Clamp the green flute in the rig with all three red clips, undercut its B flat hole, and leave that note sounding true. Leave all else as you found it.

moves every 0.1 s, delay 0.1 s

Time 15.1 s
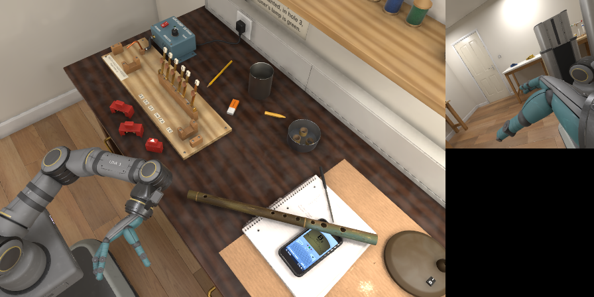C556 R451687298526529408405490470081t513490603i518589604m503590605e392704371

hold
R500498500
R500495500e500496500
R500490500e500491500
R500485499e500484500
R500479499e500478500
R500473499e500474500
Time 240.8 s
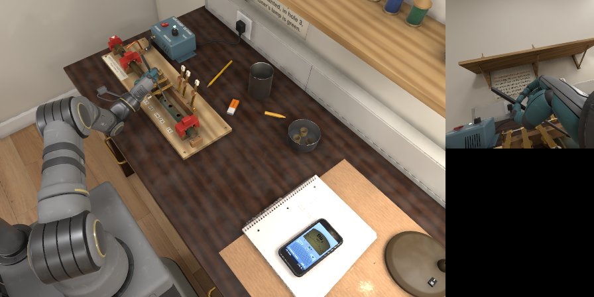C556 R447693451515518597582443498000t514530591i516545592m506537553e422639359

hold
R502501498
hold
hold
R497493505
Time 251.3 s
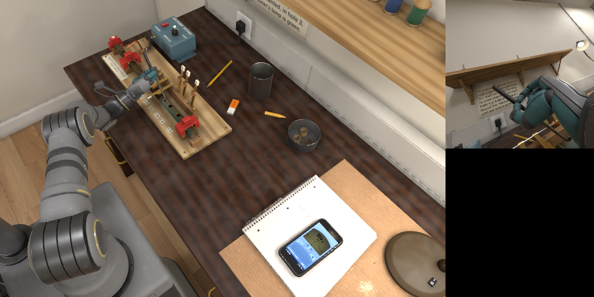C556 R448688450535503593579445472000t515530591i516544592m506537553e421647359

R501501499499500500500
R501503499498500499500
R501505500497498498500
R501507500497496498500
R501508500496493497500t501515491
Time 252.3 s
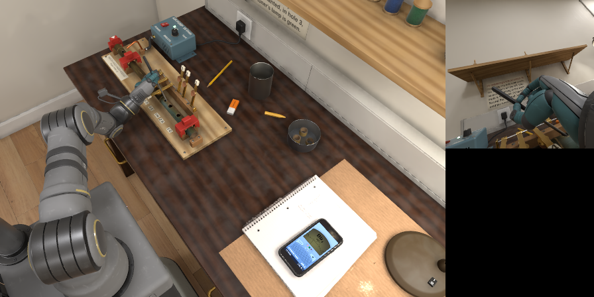C556 R448692450523509597579440487000t515530591i516545592m506537553e421645359

hold
R500502501498496499500
hold
hold
hold
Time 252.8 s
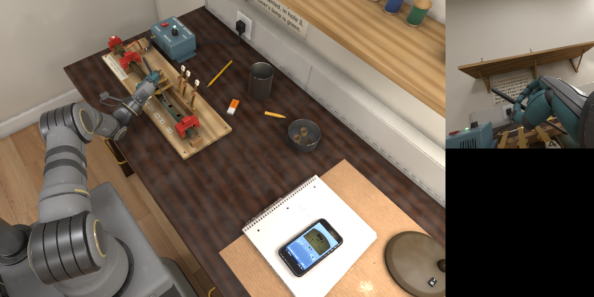C556 R447693451517512598579439494000t514530591i516545592m506537553e421644359

R501500500500500500500
hold
hold
R497493505
R495490508
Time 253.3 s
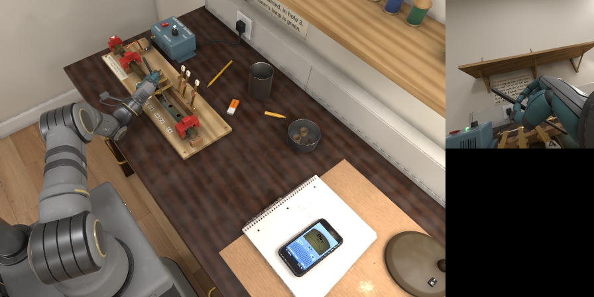C556 R447693451517512598579439494000t514530591i516545592m506537553e421644359

R500498500
R507509491
R503503497
R496491508
R498494504e497499499
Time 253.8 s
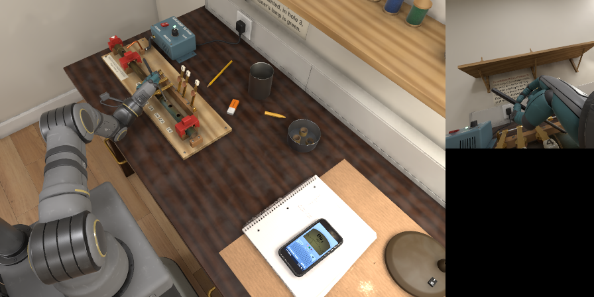C556 R447693451517512598579439494000t514530591i516545592m506537553e421644359

R505506493e498502499
R503503496e497501499
R496492506
R499495503
R506506493
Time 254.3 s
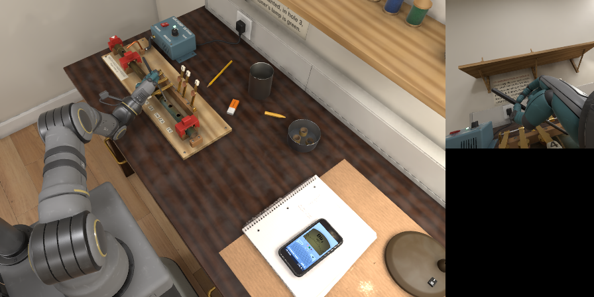C556 R446692452517512598579439493000t514530591i516545592m506537553e421644359

R504504496
R497492507
R498496503
R505507494
R503504496
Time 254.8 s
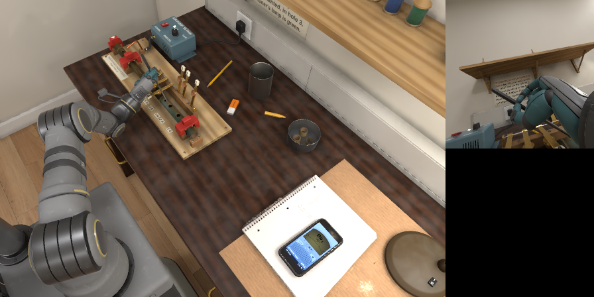C556 R446692452517512598579439493000t514530591i516545592m506537553e421644359

R497492506
R499495503
R505506493
R503504496
R496492506
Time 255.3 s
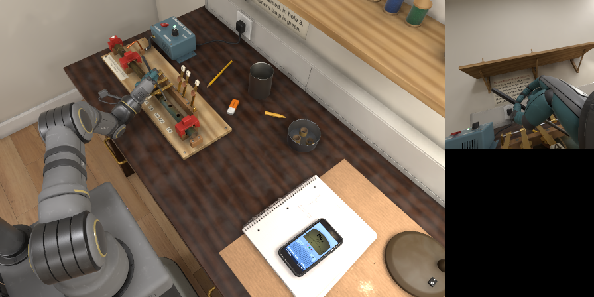C556 R447694451517512598579439494000t514530591i516545592m506537553e421644359

R499495503
R506506494
R503504496
R496492506
R498495503
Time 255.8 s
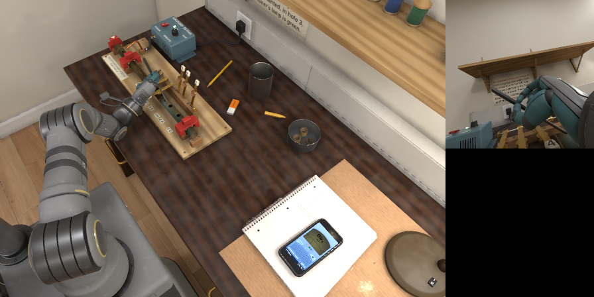C556 R447693451517512598579439494000t514530591i516545592m506537553e421644359

R506506493e497503499
R504504496
R496492506
R499495503
R506507494
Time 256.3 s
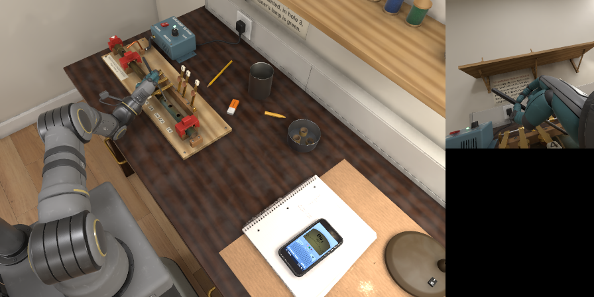C556 R446692452517512598579439493000t514530591i516545592m506537553e420644358

R504504497
R496492507
R498495503
R505507493
R504503496
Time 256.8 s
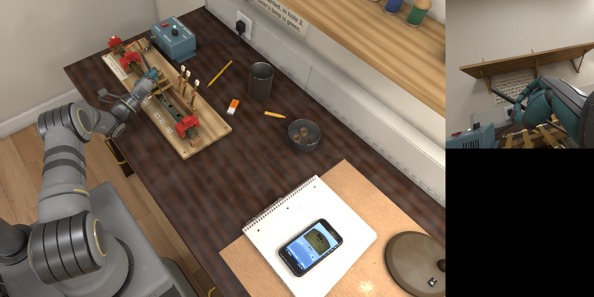C556 R446692452517512598579439493000t514530591i516545592m506537553e421644359

R497492506
R499495503
R505507493
R503503496
R496492506
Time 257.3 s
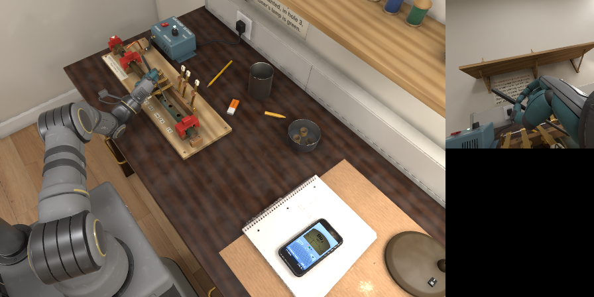C556 R447694451517512598579439494000t514530591i516545592m506537553e421644359

R499495503
R506507493
R504505495
R497493506
R496491507
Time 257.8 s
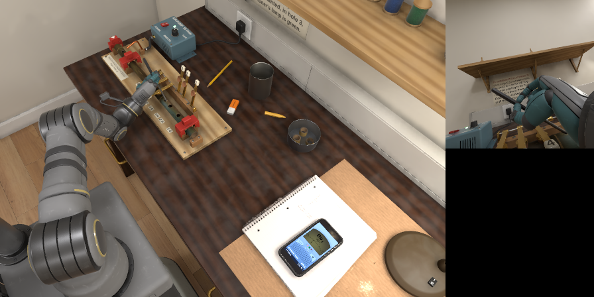C556 R447693451517512598579439494000t514530591i516545592m506537553e421644359

R501499500
R505507493
R506507493t503515491i504485488
hold
hold
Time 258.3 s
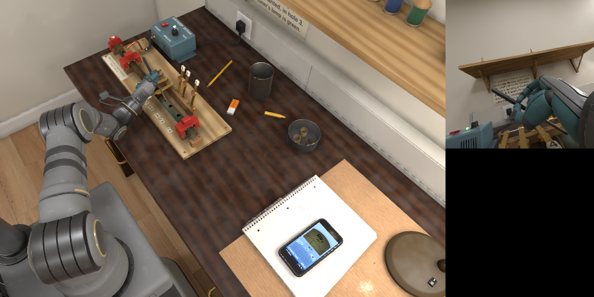C556 R447694451517512598579439494000t514530591i516545592m506537553e421644359

hold
hold
R497493505
R494489509
R500498501
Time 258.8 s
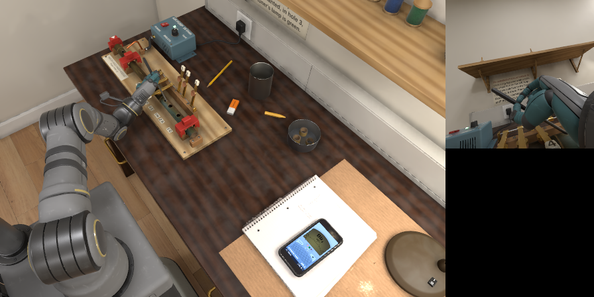C556 R447693452517512598579439493000t514530591i516545592m506537553e421644359

R507509491
R503503497e497501500
R495490507
R498494504
R505506493
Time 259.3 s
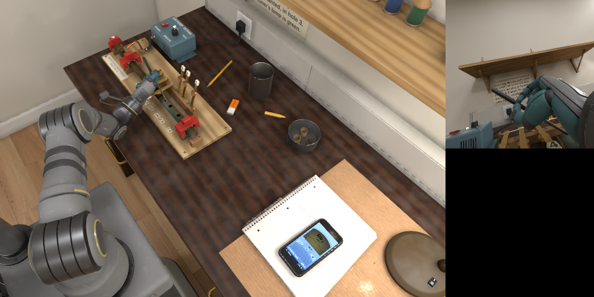C556 R446692452517512598579439493000t514530591i516545592m506537553e421644359

R504504496
R497492506
R499495503
R505507493
R503504496
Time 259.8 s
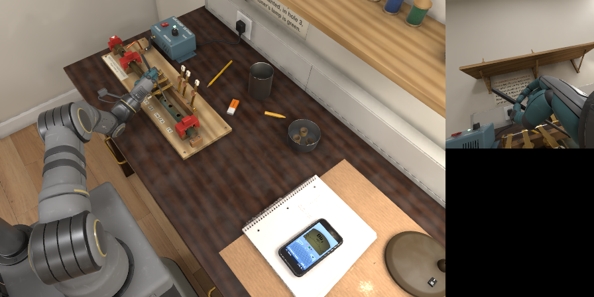C556 R447692452517512598579439493000t514530591i516545592m506537553e421644359

R496492507
R499495504
R505507494
R503504496
R496492506
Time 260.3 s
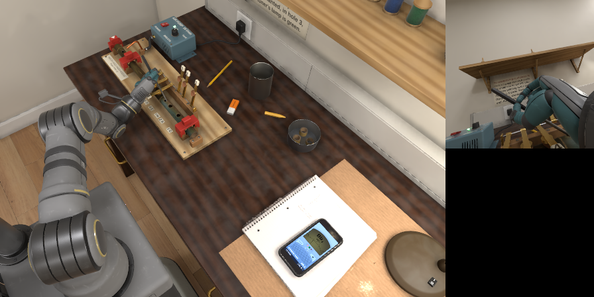C556 R447694451517512598579439494000t514530591i516545592m506537553e421644359

R499495503
R506506493
R504504496
R496492506
R498495503
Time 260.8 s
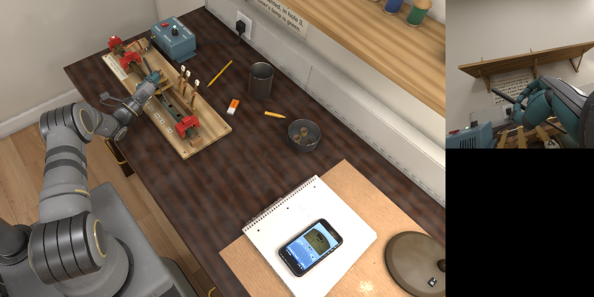C556 R447692452517512598579439493000t514530591i516545592m506537553e421644359

R505506493e497503499
R503504496
R496492506
R499495503
R506507493
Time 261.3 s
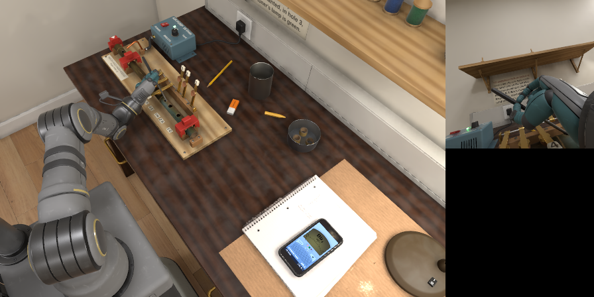C556 R446692452517512598579439493000t514530591i516545592m506537553e420644358

R504504496
R497492506
R499495503
R505507493
R503503497
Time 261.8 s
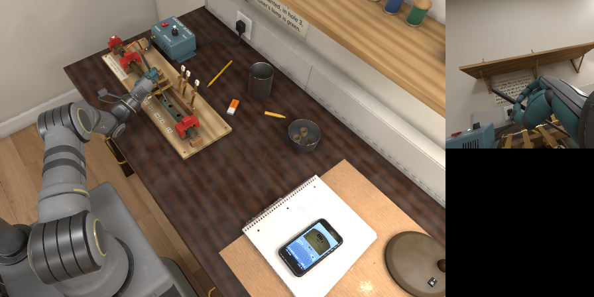C556 R447693451517512598579439494000t514530591i516545592m506537553e421644359

R496492507
R499495503
R506507493
R503503496
R496492506
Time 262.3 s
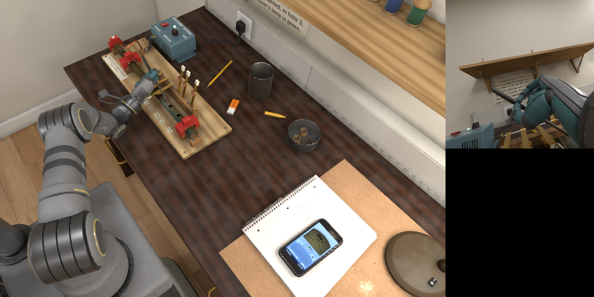C556 R447694451517512598579439494000t514530591i516545592m506537553e421644359

R498495503
R505507493
R504503496
R497492506
R499495503
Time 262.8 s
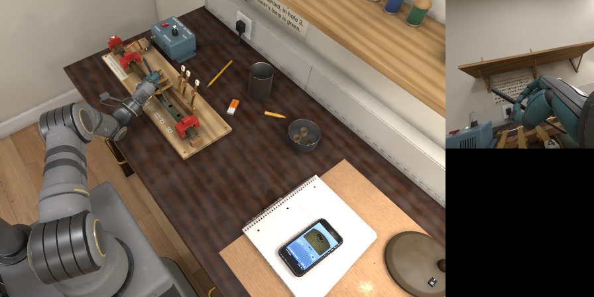C556 R447693451517512598579439494000t514530591i516545592m506537553e421644359

R505507493
R504505496
R497493506e496500499
R496491507
R501499499
